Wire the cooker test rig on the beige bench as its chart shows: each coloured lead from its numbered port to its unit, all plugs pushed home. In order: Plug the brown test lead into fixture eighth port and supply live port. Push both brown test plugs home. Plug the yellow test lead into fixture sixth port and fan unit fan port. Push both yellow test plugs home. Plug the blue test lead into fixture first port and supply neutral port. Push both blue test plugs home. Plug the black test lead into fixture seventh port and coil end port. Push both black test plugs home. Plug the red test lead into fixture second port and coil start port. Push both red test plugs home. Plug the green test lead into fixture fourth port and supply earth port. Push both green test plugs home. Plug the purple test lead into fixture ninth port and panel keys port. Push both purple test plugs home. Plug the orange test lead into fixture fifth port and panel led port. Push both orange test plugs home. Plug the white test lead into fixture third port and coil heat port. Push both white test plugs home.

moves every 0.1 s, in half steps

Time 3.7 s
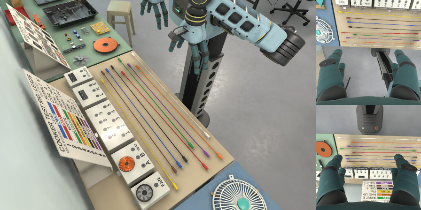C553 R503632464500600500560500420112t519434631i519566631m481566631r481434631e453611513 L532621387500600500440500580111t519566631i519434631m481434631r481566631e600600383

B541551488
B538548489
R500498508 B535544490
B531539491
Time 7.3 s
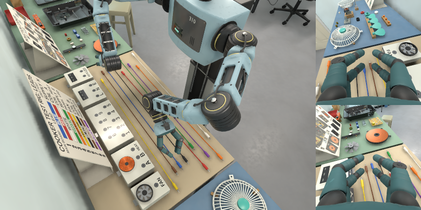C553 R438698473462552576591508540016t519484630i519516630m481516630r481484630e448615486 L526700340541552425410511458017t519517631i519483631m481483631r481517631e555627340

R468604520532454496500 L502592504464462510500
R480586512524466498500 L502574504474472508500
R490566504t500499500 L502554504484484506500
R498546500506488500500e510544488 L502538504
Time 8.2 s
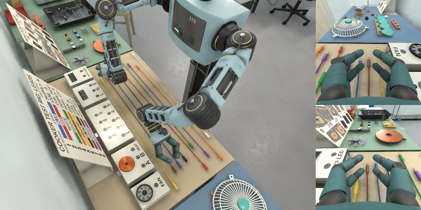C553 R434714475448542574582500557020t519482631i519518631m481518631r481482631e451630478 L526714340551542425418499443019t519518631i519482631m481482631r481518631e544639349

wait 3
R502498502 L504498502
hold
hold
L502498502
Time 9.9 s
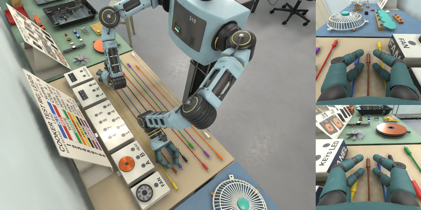C553 R432725475449542575583500556020t519482631i519518631m481518631r481483631e453640479 L527725338551542425418500443019t519518631i519482631m481482631r481518631e543645352

R486508524 L514504478
R486506522r500499500 L514502480
R490502516 L512500486
Rr500499500
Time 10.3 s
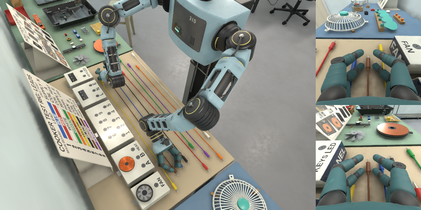C553 R430725478449542575583500556020t519482631i519518631m481517631r481482631e452641482 L530725335551542425418499443019t519518631i519482631m481482631r481518631e545645351

hold
Rr500499500 Lm500499500
Rm500502500
hold
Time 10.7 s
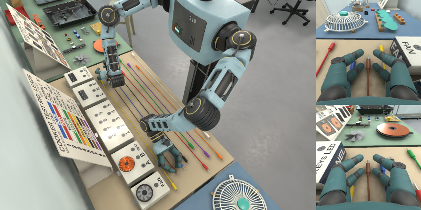C553 R430725479449542575583500556020t519482631i519518631m481517631r481482631e452641482 L530725334551542425418500443019t519518631i519482631m481482631r481518631e545645351

Rr500498501
Rt500502500i500497500m500500501r500500501 Lt500498500i500503500m500502500r500497500
Rt500505500i500495500m500497501r500504501 Lt500496500i500505500m500505500r500495500
Rt500505500i500495500r500504500 Lt500496500i500505500r500495500
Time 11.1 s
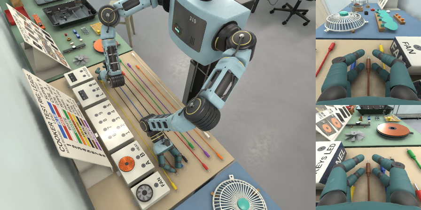C553 R430725479449542575583500556014t519485631i519515631m481517631r481483632e452641482 L530725334551542425418500443014t519515631i519485631m481484631r481515631e545645351

Rt500505500i500495500m500495500r500505500 Lt500496500i500505500m500505500r500495500
Rt500505500i500495500m500494500r500506500 Lt500496500i500505500m500505500r500495500
Rt500505500i500495500r500506500 Lt500496500i500505500m500505500r500495500
Rt500505500i500495500m500494500r500506500 Lt500496500i500505500m500501500r500499500
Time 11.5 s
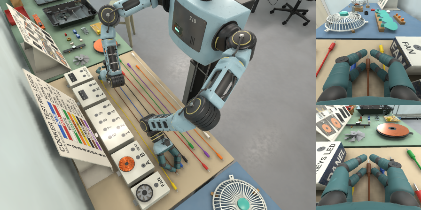C553 R430725479449542575583500556003t519491631i519509631m481514632r481488632e452641482 L530725334551542425418500443003t519511631i519491631m481487632r481512632e545645351

Rt500505500i500495500m500493499r500504499 Lt500496500i500505500m500500499r500500499
Rt500501499i500498499m500495498r500504498 Lt500496500i500505500m500500499
Rt500503498i500495497m500491496r500508496 Lt500495500i500503500
Ri500495497 Lt500498499i500504498m500506498r500493498
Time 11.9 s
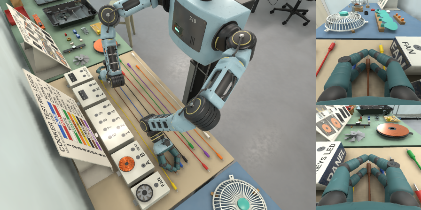C553 R430725479449542575583500556000t519493630i519506630m481513632r481489631e452641482 L530725334551542425418499443000t519507631i519493632m481487631r481513631e545645351

R500498502 L500494502t500497498i500507496m500509497r500491497
R502492500 L498490502t500496498i500508496m500510497r500490497
R502482498 L498480504t500496498
R504472498 L500472504
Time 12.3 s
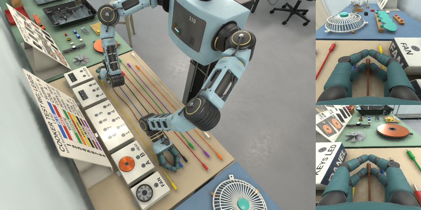C553 R430724479449542575583500556000t519493630i519506630m481513631r481489631e452640483 L529724335551542425418500443000t519507631i519495631m481488631r481511631e545644350

R504462498 L500464504
R504458500 L500458504
R504460500 L500460504
R502466500 L500466504
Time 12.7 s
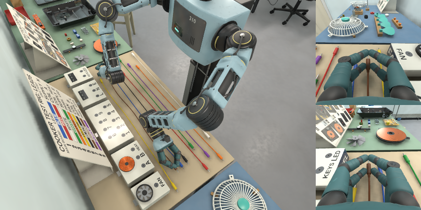C553 R430718478449543575583500556000t519493630i519506630m481513631r481489631e450636484 L529718335551542425417499444000t519507631i519495631m481488631r481511631e547640348

R502476500 L500476502
hold
hold
hold
hold
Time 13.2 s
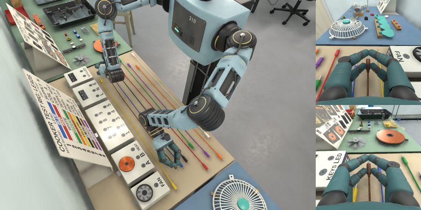C553 R430716478449542575583500556000t519493630i519506630m481513631r481489631e449634485 L529715335551542425418499443000t519507631i519495631m481488631r481511631e547639347

R502494502 L504490502
R504486502 L504480504
R506474504498502500500 L504462508500500502500
R508462504494504500500 L502446512502498506500
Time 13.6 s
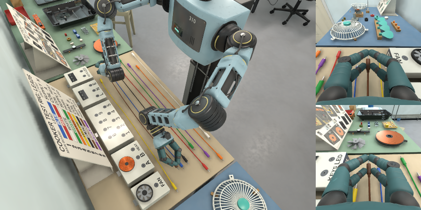C553 R431713478449543575583500556000t519493630i519506630m481513631r481489631e449632486 L529712336551542425418499443000t519507631i519495631m481488631r481511631e548637346

R508448504484510502500 L496426520504492514500e518452478
R512436504474516504500 L486412528508486524500e510428480
R514424500460526506500 L470402540512478536500e504410484
R516414496448534508500 L454400554516470548500e510420486
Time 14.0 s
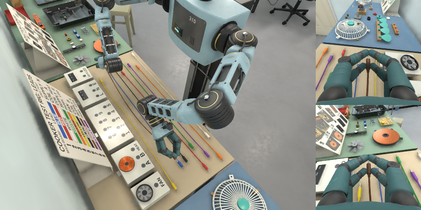C553 R433704478455553572588510547000t519493630i519506630m481513631r481489631e446625493 L526699340549553431423490437000t519507631i519495631m481488631r481511631e550627343

R518412486440540508500 L436406566518464556500e512444490
R520412476436542510500 L423418573520462560500e506462494
R520420464434544510500 L411434577520462564500
R520428452432544511500 L403446577520462564500
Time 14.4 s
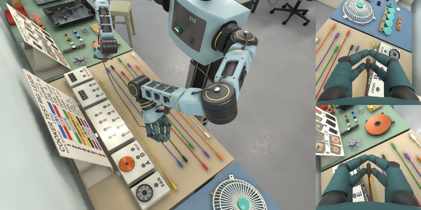C553 R436691474466575557594527520000t519493630i519506630m481513631r481489631e446615508 L514687352540575447443475422000t519507631i519495631m481488631r481511631e552619341

R520438440432544511500 L397460581522460566500
R517450430432544511500 L393470581522460566500
R517464422432544509500 L389482583522462566500
R515478416430544509500e506494522 L387490581522462566500
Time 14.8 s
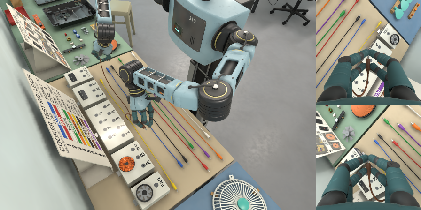C553 R439684462473590533593534486000t519493630i519506630m481513631r481490631e448613516 L496683365520591463471469410000t519507631i519495631m481488631r481511631e548618343

R513494410430544509500 L383500581523462568500
R509506406430544511500 L381510581523462568500
R507522406430544509500 L379520579523462568500
R503536408428544509500 L379530577523462568500e464530526
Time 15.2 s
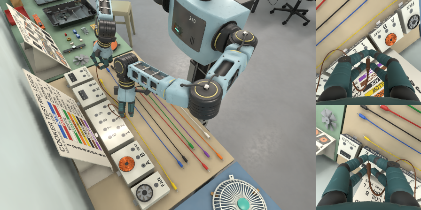C553 R440685447472596505584527452000t519493630i519506630m481513631r481490631e448613518 L476685377493596474501474403000t519507631i519495631m481488631r481511631e542621346

R499550416428542509500 L383540571523462568500e468538526
R495558426430542511500 L388548563523464568500
R494560440436538508500 L402556551520468562500
R496558454444532508500 L418560539518472554500
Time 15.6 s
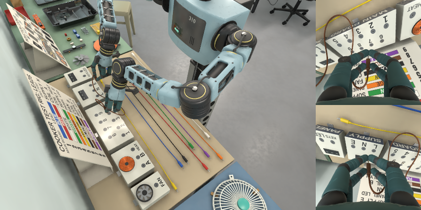C553 R438694435465591478569509428000t519493630i519506630m481513631r481490631e448620519 L458692386465592480527489404000t519507631i519495631m481488631r481511631e537628351

R496554466458522506500 L436558526514480542500
R496546476470516504500 L454554514510486530500
R496534486482508502500 L472544506
R496524492 L484532500
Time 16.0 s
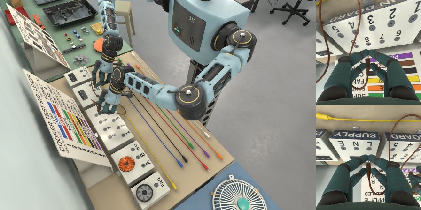C553 R437701431461586467562498422000t519493630i519506630m481513631r481490631e448626520 L450700389453586481535498406000t519507631i519495631m481488631r481511631e536635354

R498514496 L492520498
hold
L500504500500500502500
L502500500
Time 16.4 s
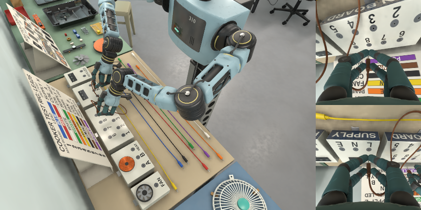C553 R437702430461586466562498422000t519493630i519506630m481513631r481490631e448627520 L449702389452586481535499406000t519507631i519495631m481488631r481511631e535637355

hold
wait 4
L504498498
hold
hold
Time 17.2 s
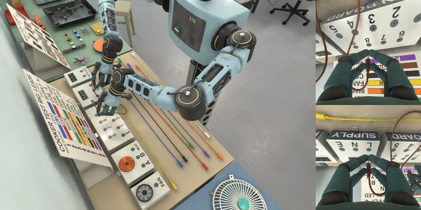C553 R437702430461586466562498422000t519493630i519506630m481513631r481490631e448627520 L449702388452586481535499406000t519507631i519495631m481488631r481511631e536637355

hold
hold
R502510500 L502510500
R504522498 L502522500502500500500
R504532498 L502532498
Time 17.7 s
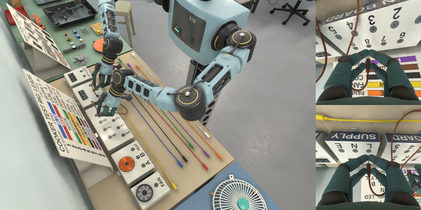C553 R437704430461586466562497422000t519493630i519506630m481513631r481490631e448628519 L449704388452586482535500406000t519507631i519495631m481488631r481511631e536637355

R504534496500500498500 L502536498502500498500
R504536498 L504536496502500498500
R502534498 L504534498
R502524498 L504524498502500500500
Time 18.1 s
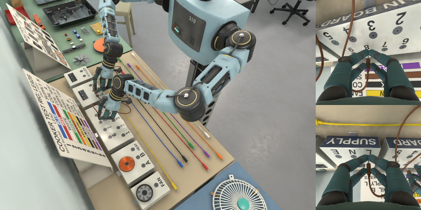C553 R437710430462586466562497422000t519493630i519506630m481513631r481490631e448630517 L449710388453587483535500406000t519507631i519495631m481488631r481511631e536640356

hold
R502504500498502500500
L502500500
hold
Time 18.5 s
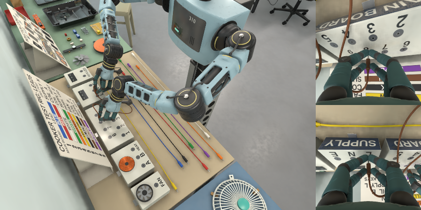C553 R437711430462586466562496421000t519493630i519506630m481513631r481490631e448631517 L449711388453587483535501406000t519507631i519495631m481488631r481511631e536641356

R504498500500500500500
hold
R502500500 L502500500
R502502500 L502502500
R502506500500498502500 L502506500
R502508500e498498490 L502508500
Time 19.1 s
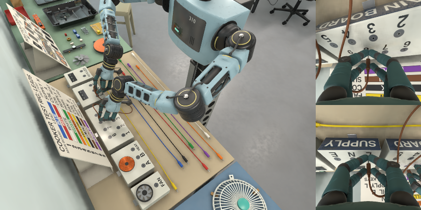C553 R437712430462586466562496421000t519493630i519506630m481513631r481490631e449632517 L449711388453587483535501406000t519507631i519495631m481488631r481511631e536641356

R502508500 L504510500
R502508500 L504510500
hold
hold
